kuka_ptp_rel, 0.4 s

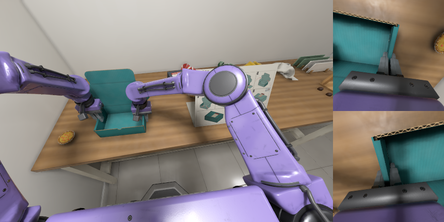R joints 117 -8 51 73 -25 -75 80, 500 74 19, 0 -1 -100, -1 100 -1, 14. L joints 149 3 -7 104 15 -53 6, 499 303 60, 0 0 -100, -1 100 0, 9. Torso joints 673. Base. Camera 126 -8 543, 62 -7 -78, -11 -99 0

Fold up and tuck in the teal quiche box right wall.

R: PTP_REL {A1 0.59, A2 0.30, A3 0.46, A4 0.16, A5 0.46, A6 -0.19, A7 -0.06}
R: GRIP(29.7)
L: PTP_REL {A1 -0.01, A2 0.01, A3 0.00, A4 0.04, A5 -0.02, A6 0.06, A7 -0.03}
L: GRIP(0.0)
